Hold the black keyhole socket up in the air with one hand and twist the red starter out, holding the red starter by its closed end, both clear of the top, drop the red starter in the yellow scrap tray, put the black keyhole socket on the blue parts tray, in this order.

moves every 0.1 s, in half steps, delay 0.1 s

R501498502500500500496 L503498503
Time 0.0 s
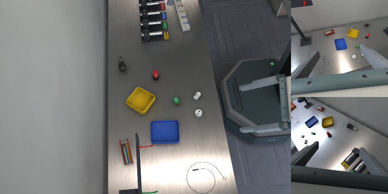C561 R493742505468568433434535567128e557740609 L556716356423562516512488599128e657743337

R501504492501498502500
R501512476503496503489
R497528447506490508500
R494546419512486511489
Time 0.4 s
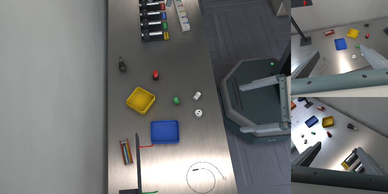C561 R493744502469568434432533566113e556741607 L556716356423562516512488599128e657743337

R492560394514482514500
R491566380517482514489
R491566374517482514500
R490564373518482516489
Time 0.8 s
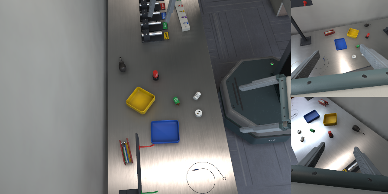C561 R491754484470572437424522561091e550744592 L556717356423562516511488599128e657743337

R491564371518482516500
R491564371518482516489
R490562373518484516500
R490560373519486513496
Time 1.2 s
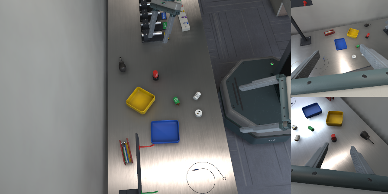C561 R489765463471576441417510555069e544745574 L556717356423562516511488599128e657743337

R491552387517488511500
R494540411513490510500
R496524443509494508500
R498512473 L503496503
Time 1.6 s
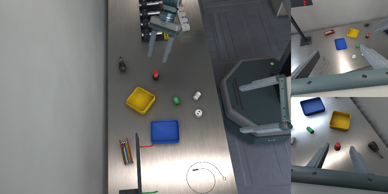C561 R488772447470579446413501550065e541744558 L556717356423562516511488599128e657743337

hold
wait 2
R503498500
hold
R504496502
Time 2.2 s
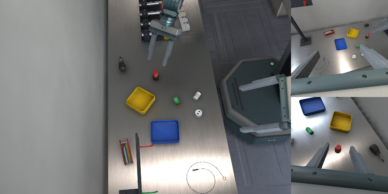C561 R488773446469579447413500550065e541744556 L556716356423562516512488599128e657743337

hold
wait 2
R499518496500500500491
R495542488500500500483
R492564481
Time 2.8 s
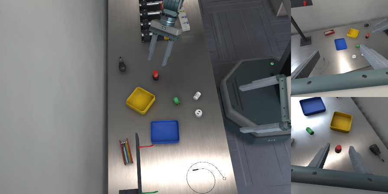C561 R488774445469579447413500550048e542745556 L556716356423562516512488599128e657743337

R488572479
R489560481
R491546486
R496526493
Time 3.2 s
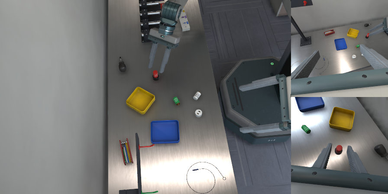C561 R486785442470579447413500550048e544749552 L556717356423562516511488599128e657743337

hold
hold
R501498502500500500465
hold
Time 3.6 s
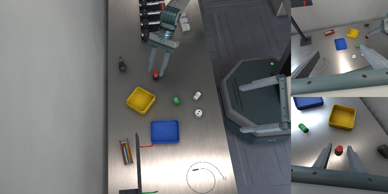C561 R485787441470579447413500550048e544749552 L556716356423562516512488599128e657743337

hold
hold
hold
R503498503500500500493
R503498503500500500504
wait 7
R500496503
hold
hold
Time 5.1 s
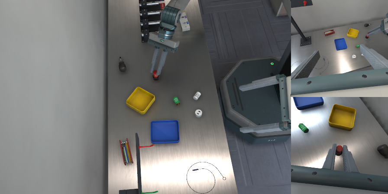C561 R485787441470579447413500550020e544749552 L556716356423562516512488599128e657743337

hold
hold
R503492503 L497504515498506501497
R503484503 L490514532498514504490
R504468505498498501500 L481528558495524507500
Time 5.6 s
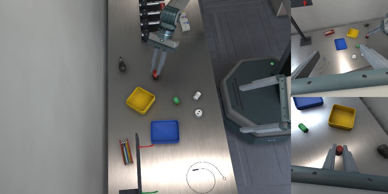C561 R485787441470579447413500550020e544749552 L556717357423562517513489599118e657744337

R507452505 L473540580493534511492
R514436504498496501500 L467550598492542512500
R524428503500496503500 L467554606490546513493
R538426502500492506500 L466556609490548513500
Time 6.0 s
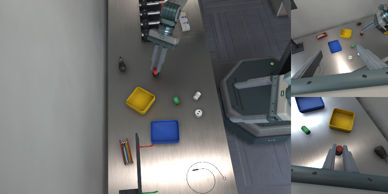C561 R486780442470579446413500549020e542745553 L551724369425559529531493595103e656749340

R551430499498488507500 L466556609490548513492
R566440494499482508500 L466558609490548513500
R576450494498480510500 L466558609490548513492
R586458490497478513500 L468558608490550513500
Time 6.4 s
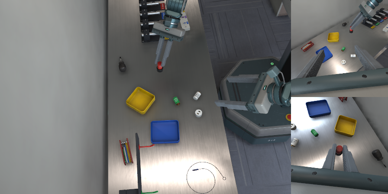C561 R494769441470577444410496543020e541743556 L545733386430556545555501584087e652754342

R590464489497476513500 L468558608490550513493
R593468487497476513500 L469558607492548512500
R595470488497474513500 L468558605493548514492
R595470488497474513500 L468558605493548514500
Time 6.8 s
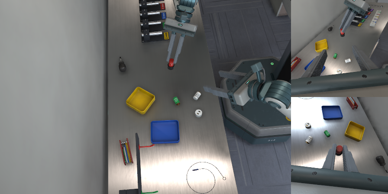C561 R508764439472574439406490531020e541744558 L540743402441554560575510566072e644756344

R593470490499474514500 L468558605490548513493
R588472489497476513500 L470558604490548513500
R578474490497480513500 L471556600490546513497
R562480493496484508500 L476548583492538512500
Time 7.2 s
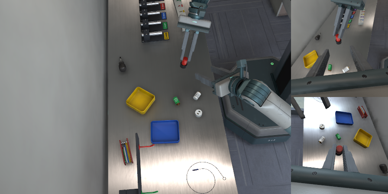C561 R522759437475572435403483518020e541744559 L534752419455554571588518543062e632761348

R546486495500488506500 L483534564494528508500
L491520539497518505500
hold
hold
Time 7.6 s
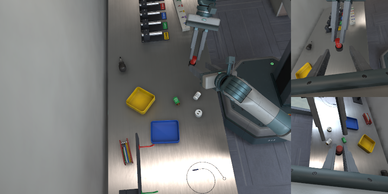C561 R529757436477571433403480512020e541744559 L531758428464554576593523528062e625763351

hold
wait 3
R503498503498500501500 L503496503
hold
hold
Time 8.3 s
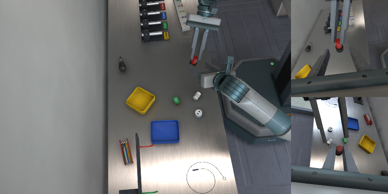C561 R529757436477570433403479512020e541744559 L531758429464554576593523527062e625763351

L503496503
hold
hold
L497506513500500500497
L491514523500500500492
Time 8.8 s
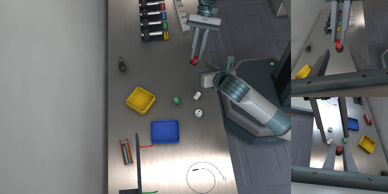C561 R529757436476570433403479512020e541744559 L531758429464554576593523527062e625763352

L484526540
L480530548
L482528544
L487520534
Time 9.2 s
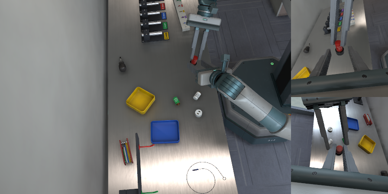C561 R529757436476570433403479512020e541744559 L528763435464554576593523527054e621767356

R503496500 L494512521
L499504511501498502500
hold
L501498502500500500468
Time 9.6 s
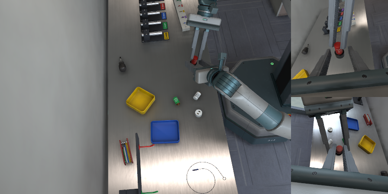C561 R529757436477570433403479512020e541744559 L527765438464553576593523528054e621769357

L501498502500500500500
hold
hold
R501498502500498500500
R501498502503490500500 L503498503500500500492
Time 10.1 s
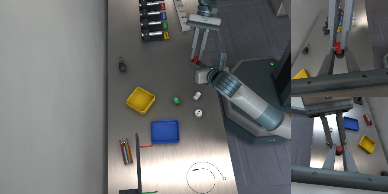C561 R529757436477570433403479512020e541744559 L527765438464553577593523528030e621769357

R503498503504478502500
R503498503508464504500
R504498502509456505500
R504494502511450504500
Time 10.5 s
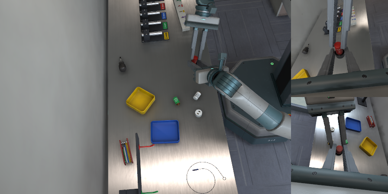C561 R529757436485572432402479499020e540740560 L527765438463553576593523529030e621769358

R504492502511450504500
R505488503511448504500
R505484503511448504500
R507482502511448504500
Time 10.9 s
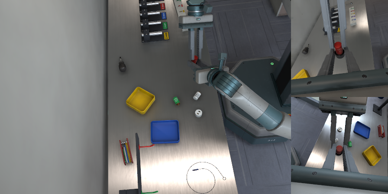C561 R529757436502576435407478471020e537733559 L527764438463553577593523529030e621769357

R507482502511450504500
R507482502508452504500
R505484503508456504500
R505484503507460502500
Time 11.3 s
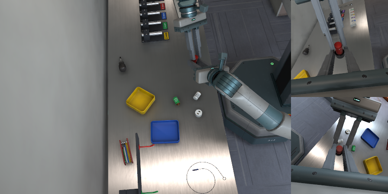C561 R530756436517581444419479445020e534727553 L527763438464552577593523528030e621769357

R505486503504468502500
R505486503
R501496507501494502500
R501498504499508498500 L501496502
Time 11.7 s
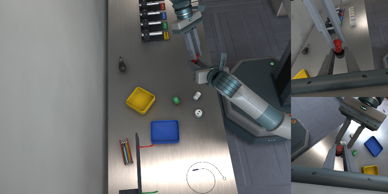C561 R530754436526582449429480432020e534724550 L527765438464553577593523528030e621769357

R503498503496518498500
hold
R501498502497512500500
hold
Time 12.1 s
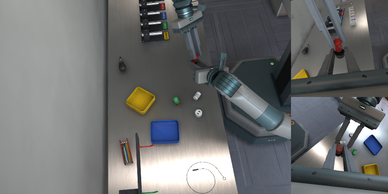C561 R530754437522581446425479438020e534725552 L527765438464553577593523528030e621769357

R501498502500502500500
hold
hold
R505482503e500498494 L494500487502494499500e504506505
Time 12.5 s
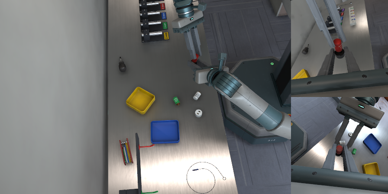C561 R530754436522581446424480439020e534725552 L527765438464553577593523528030e621769357

R501466502498504501500 L484504469503486497500
R473464486497514500500 L468510440505474496500
R439476471493528498500 L455514415506464492500
R405502455490538498500 L444518396506456492500
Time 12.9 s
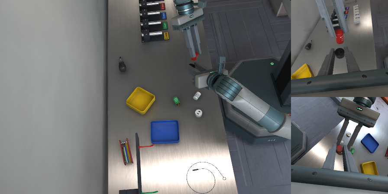C561 R527750435519581444420479444020e533723551 L523766430457552573590520539030e624769357

R384522449487546497500 L438520385508452491500
R374536446487548497500 L438520382508450491500
R371542446486550499500 L437518381508450491500e517506501
R368544446486550499500 L439518381506450492500e512508505
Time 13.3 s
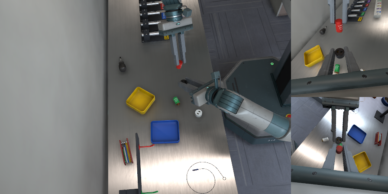C561 R508754426506577436408479466020e534726545 L513769411442552563578513562030e629769355

R368546446486550499500 L439520381506450492500
R367546447486550499500 L441520380508448491500
R370548447489550499500 L440520378508448491500
R375552451489548499500 L441526380509448492500
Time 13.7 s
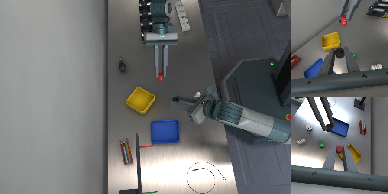C561 R487762417490572431402479493020e536728536 L503773392429553547559506581030e629770356

R385560456489546499500 L443534383508450494500
R406572466490538501500 L453552401505458493500
R433580476493528501500 L463566422503466495500e488526529
R461572488 L479564453e492526528
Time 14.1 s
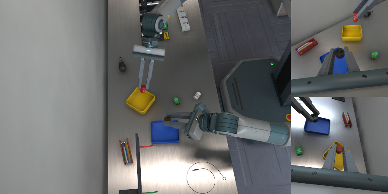C561 R471773410476569431403481514020e540730524 L495780375422554532538501592030e628772359

R483554496 L491552476502488499500
R496532501500504503500 L499530493
L501514502
hold
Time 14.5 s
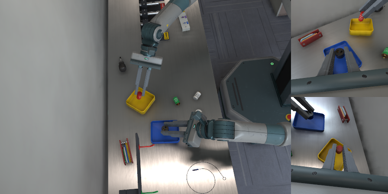C561 R468780409473568432404480518020e542733521 L493787372421554528533500594030e628775362

hold
hold
hold
R504510502
R504524502499500498500
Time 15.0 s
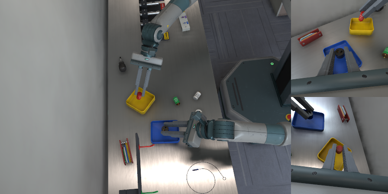C561 R468780409473568432404480518020e542733521 L493788372421554528533500594030e628775362

R503536500
R501538502499500498524
R504528502
hold
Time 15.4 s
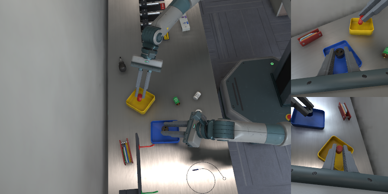C561 R468786409473568432404481518042e543736519 L493788372421554528533500594030e628775362

hold
R503496503
R504480505
R505460506500500500505 L501498502
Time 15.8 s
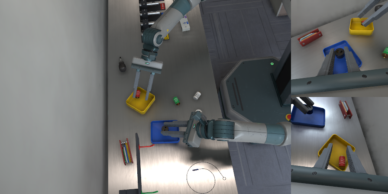C561 R468787409473568432404481518044e543736519 L493788372421554528533500594030e628775362

R508428509 L500506503
R512402511498500501515 L495514504500502500500
R519386513 L492524506
R523386512500500500508e479464528 L490528506
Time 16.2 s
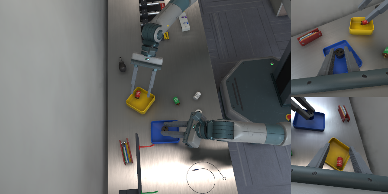C561 R469776410473568431404480519063e540732524 L493789372421554528534500594030e627775362

R523406509 L492526506
R521432506 L495520504
R514460504 L500510503497500500500
hold
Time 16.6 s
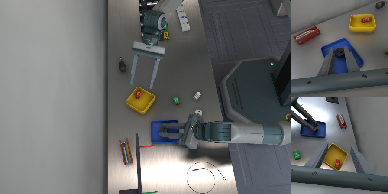C561 R472762411473568432404480519071e538728528 L491793373421554529534500594030e627776364

hold
L501498502
hold
hold
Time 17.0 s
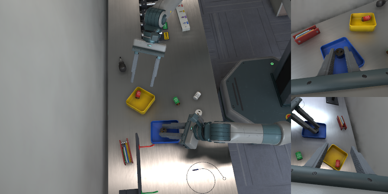C561 R473761411473568432404481518071e538727528 L491794373421555528534500594030e627776364

hold
hold
L501498502500500500517
hold
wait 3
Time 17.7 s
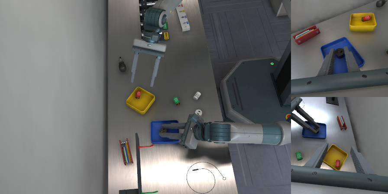C561 R472761411473568432404481518071e538727528 L491794373421555528534500594047e627776364

hold
L504490502
L506480500
L513462497500500500503
L522440495
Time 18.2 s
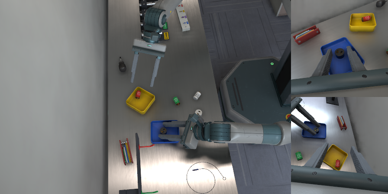C561 R473761411473568432404481518071e538727528 L491793372421555528534500594050e627776363

L530420493500500500521
L539408488
L539410488500502500510e516470466
L536426490
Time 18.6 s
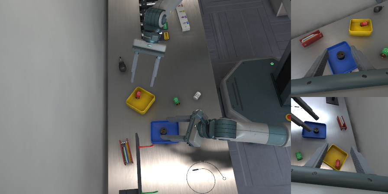C561 R473761411473568432404481518071e538727528 L496781371421555528534500594081e630771357

L526446494
hold
hold
hold
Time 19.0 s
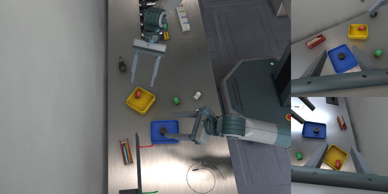C561 R472761411473568432404481518071e538727528 L500773369422555529535500594081e631769355

hold
hold
hold
hold
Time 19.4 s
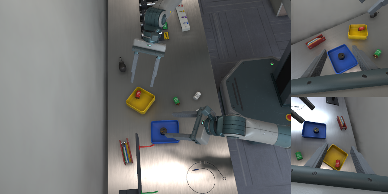C561 R472761411473568432404481518071e538727528 L500773369422555529535500594081e631769355

hold
hold
hold
hold
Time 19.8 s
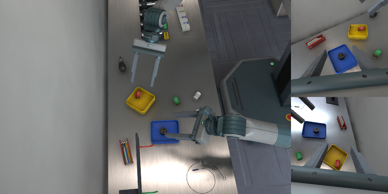C561 R473761411473568432404481518071e538727528 L500773369422555529535500594081e631769355

done
